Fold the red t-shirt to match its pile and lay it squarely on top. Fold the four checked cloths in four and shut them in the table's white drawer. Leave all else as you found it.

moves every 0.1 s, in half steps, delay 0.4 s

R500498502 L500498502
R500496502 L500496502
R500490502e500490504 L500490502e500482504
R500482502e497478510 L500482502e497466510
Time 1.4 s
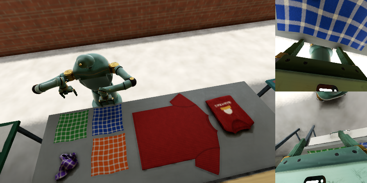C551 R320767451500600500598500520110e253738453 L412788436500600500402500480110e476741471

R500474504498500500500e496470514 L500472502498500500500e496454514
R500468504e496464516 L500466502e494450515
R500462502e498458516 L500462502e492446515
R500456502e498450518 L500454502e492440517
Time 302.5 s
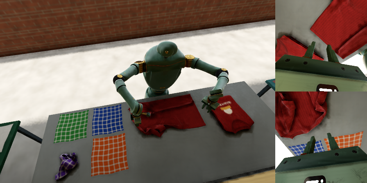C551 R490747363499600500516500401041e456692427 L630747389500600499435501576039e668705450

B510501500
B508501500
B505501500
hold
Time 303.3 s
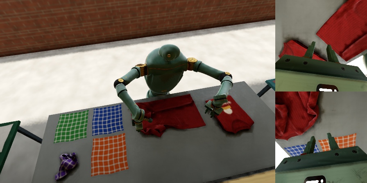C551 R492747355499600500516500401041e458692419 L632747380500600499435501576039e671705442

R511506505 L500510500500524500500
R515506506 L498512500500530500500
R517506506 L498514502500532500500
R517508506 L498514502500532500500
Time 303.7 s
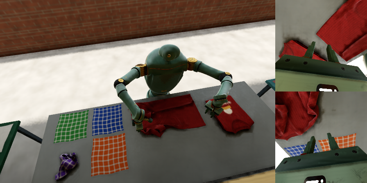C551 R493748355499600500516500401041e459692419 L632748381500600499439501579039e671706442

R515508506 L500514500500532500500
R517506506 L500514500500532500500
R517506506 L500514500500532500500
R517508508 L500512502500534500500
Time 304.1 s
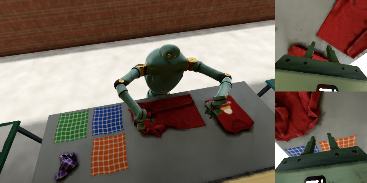C551 R496749356499600500516500401041e459692418 L632750381500600499456501590039e671709441

R517508508 L498514502500534500500
R517508506500500498500 L498514502500532500500
R517506506 L498514500500532500500
R515506506 L498512500500532500500
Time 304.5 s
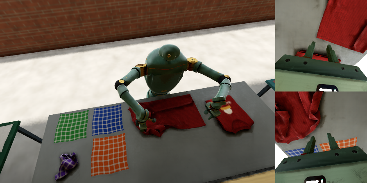C551 R500751357499600500516500401041e460693417 L632754380500600500481500598039e671713441

R515508506 L498514502500532500500
R517508506 L500514502500532500500
R517508508 L500514500500532500500
R517508508 L500514500500532500500
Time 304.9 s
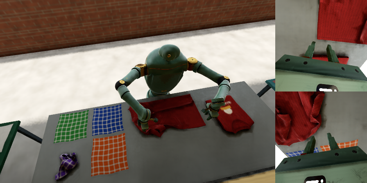C551 R503752358500600500516500401041e461694417 L632757380500600500502500600039e670716441

R515508506 L498514500500534500500
R517506506 L498514500500534500500
R517506506 L500514500500532500500
R515506506 L500512502500530500500
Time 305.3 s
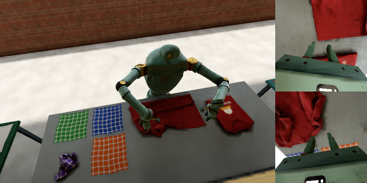C551 R506754359500600500516500401041e462695416 L632760380500600500525500597039e670720441

R513506506 L500510502500526500500
R509504505 L500508502500520500500
hold
hold
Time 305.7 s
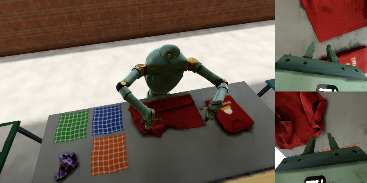C551 R510756360500600500516500401041e463695415 L631763380500600500547500588039e669723441

hold
R508506499 L498502500500494500500
R520512498 L500504500500486500500
R532518498 L500508502500476500500
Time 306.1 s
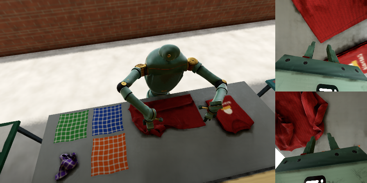C551 R511757361500600500516500401041e464696415 L631765380500600500557500582039e669725441

R539522496500500500497 L502508502500470500500
R539524496 L500510502500468500500
R539524496 L500510502500466500500
R539522496 L500512502500466500500e502508502
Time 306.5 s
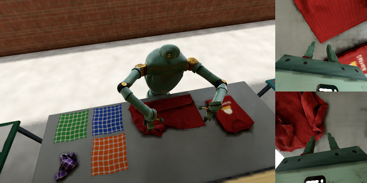C551 R514759360500600500516500401041e467697413 L631765380500600500551500586039e669725441

R535522496 L502510502500466500500
R531520495 L500512502500468500500
R529520497 L500510502498468498500
R526518499498500498500 L500510504500468500500
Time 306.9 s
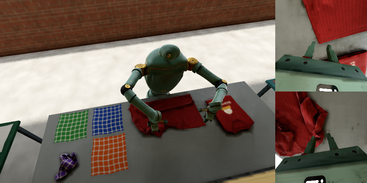C551 R522764359500600500516501401038e473700410 L631768380500600500530500596039e670725441

R524518501500500498497 L500510502500466500500
R518516500 L500510502500466500500
R514516500 L500510502500468500500
R510514499 L500510502500468500500
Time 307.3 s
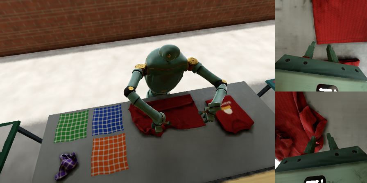C551 R529768358500600500516500401038e478703408 L631770380500600500506500600039e670725441

R508514501498500500500 L500512502500468500500
R508512501 L500510502500468500500
R508512501 L500510502500466500500
R508512501 L500510502498466500500
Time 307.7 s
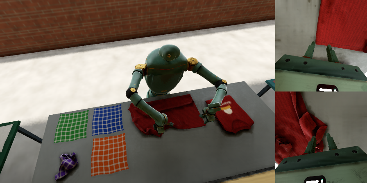C551 R532772358500600501516501401035e481705407 L631773380500600500482500598039e670725442

R506512501 L500510502498468500500
R504510500 L500510502500468500500
R504508500 L500510502500466500500
R504508502 L500510502500468500500
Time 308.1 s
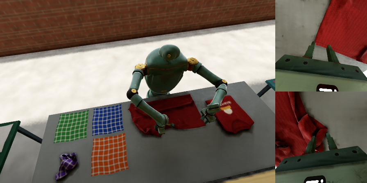C551 R534775358500600500516500401035e482707406 L632775381500600501459500591039e671725442

R504508502 L500510502500468500500
R504508502 L500510502500466500500
R502508500 L500510502500468500500
L500508502500474500500
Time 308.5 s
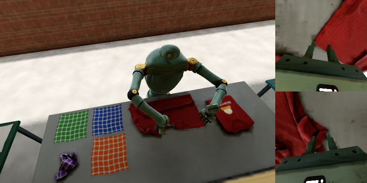C551 R535778358500600500516500401035e483708406 L631778381500600500436500577039e671725442

R500502502 L500506502500482500500
L500502502500490500500
hold
R500498500
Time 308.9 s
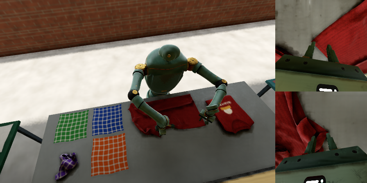C551 R536779358500600500516500401035e484709406 L631780381500600500422500562039e671725442

hold
R500500500 L500500502
R500506500 L500506502
R498514500 L500512502
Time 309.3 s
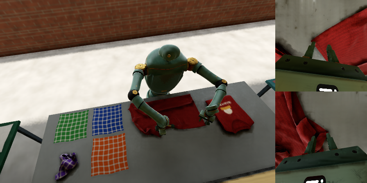C551 R536780358500600500516500401035e484709406 L631781381500600501418500557039e671725442

R496522500 L500522502498500500500
R494528499 L500528502
R496526502 L500524504
R496518500500498500500 L500516502
R498508500 L500508502
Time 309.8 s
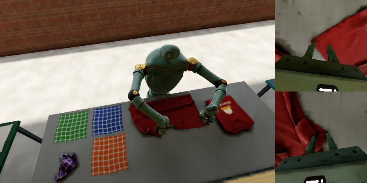C551 R536782358500600500516500401035e484711405 L631783381500600500418500557039e671727442

hold
R500500502
hold
L500500502
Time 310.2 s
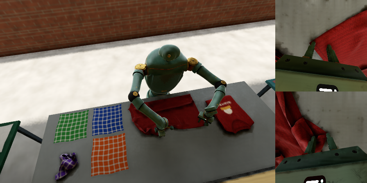C551 R535787357500600500516500401035e484714405 L632788381500600500418500557039e671729443

R500500502 L500502502
R500504502 L500504502
R500506500 L500504500
R500506500 L500504500
R500504500 L500504500
